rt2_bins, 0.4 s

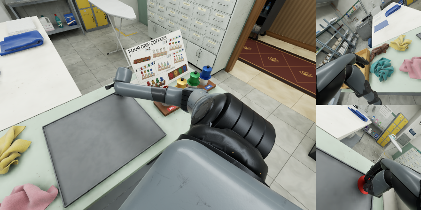R 659 -402 48, 3 -1 -100, 92 -39 3, 9, tips 17 35 122, 25 60 124, 6 61 124, -13 41 58. L 430 466 364, 0 0 -100, -98 -19 1, 96, tips 17 13 122, 29 -106 123, 6 -107 125, -18 -107 121. Base. Head -52 50. Camera 98 -60 659, 39 -50 -77, -79 -62 0

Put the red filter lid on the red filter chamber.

0 106 124 180 128 128 126 255 128 129 128 128 128 128 128 126 128 128 129 127 128 128 128 128 128 128 0 128 128 128 128 128 128 128 128 128 128 128 128 128 128 128 128 128
